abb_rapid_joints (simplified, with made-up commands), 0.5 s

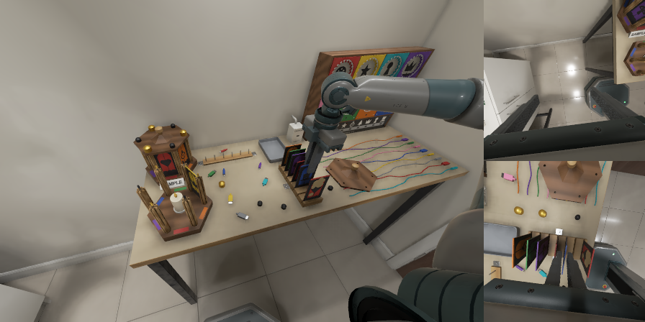R joints 114 67 -108 124 -80 88 -34, 475 -360 117, 0 0 -100, -100 1 0, 13. L joints -7 118 19 101 119 -94 18, 458 535 296, 0 0 -100, 0 -100 0, 128. Torso joints 595. Base. Head -16 42. Camera 134 -23 527, 71 -20 -67, -27 -96 0
T_ROB_R: MoveAbsJ [113.6,66.7,-107.5,123.8,-79.9,88.4,-34.0], v10, fine, tool0;
T_ROB_R: g_MoveTo 12.9;
T_ROB_L: MoveAbsJ [-7.3,118.2,18.7,100.5,119.4,-94.1,18.1], v10, fine, tool0;
T_ROB_L: g_MoveTo 128.0;
Set_torso [594.8];
Set_base [0.0,0.0,0.0];
Set_head [-16.0,42.0];

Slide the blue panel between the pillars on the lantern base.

T_ROB_R: MoveAbsJ [113.6,66.6,-107.5,123.9,-80.2,88.4,-33.9], v10, fine, tool0;
T_ROB_R: g_MoveTo 0.0;
T_ROB_L: MoveAbsJ [-7.4,118.2,18.7,100.4,119.4,-94.0,18.1], v10, fine, tool0;
